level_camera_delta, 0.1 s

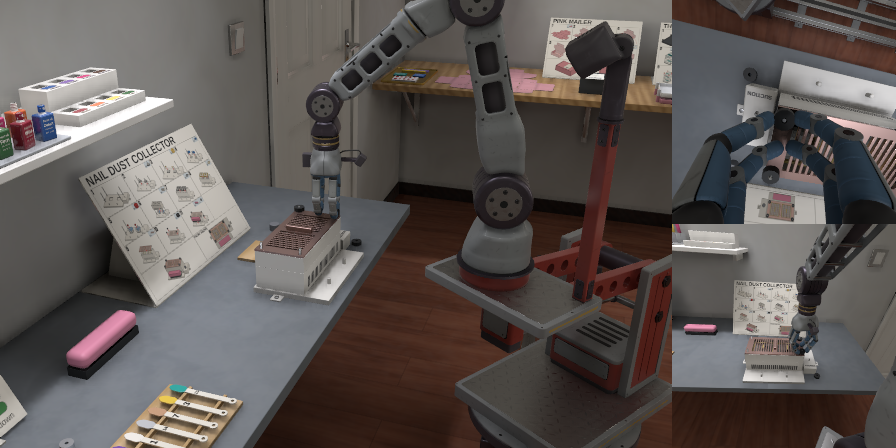R -21 633 1520, 1 100 0, -10 0 -99, 19, tips 19 -17 146, 18 18 147, -18 9 144, -18 -8 143. Base. Camera 1530, 0 40 92, 100 0 0

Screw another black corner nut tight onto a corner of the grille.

R503500508500560500485t500507498i500489497m500500500r500500500 B500500500
